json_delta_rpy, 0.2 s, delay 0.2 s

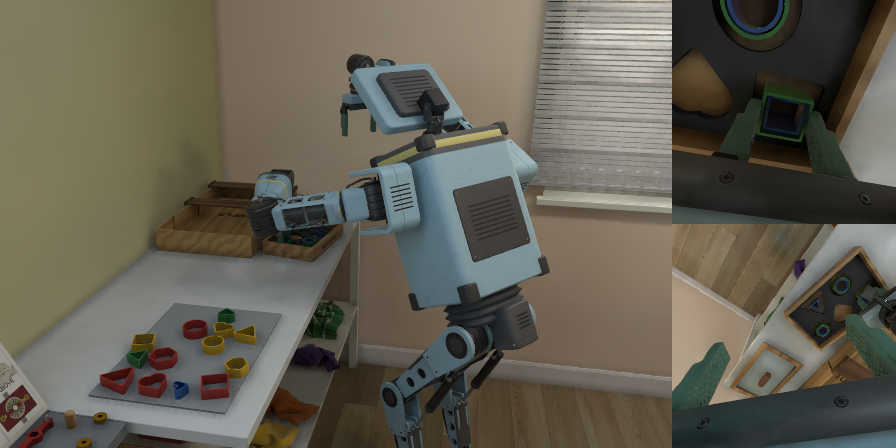R 432 20 411, 0 0 -100, 0 100 0, 110. L 545 251 46, -1 0 -100, -51 86 1, 42. Base. Camera -1164 1330 841, 75 -57 -35, -60 -80 1

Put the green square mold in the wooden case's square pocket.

{"left": {"grip": 0.34}}
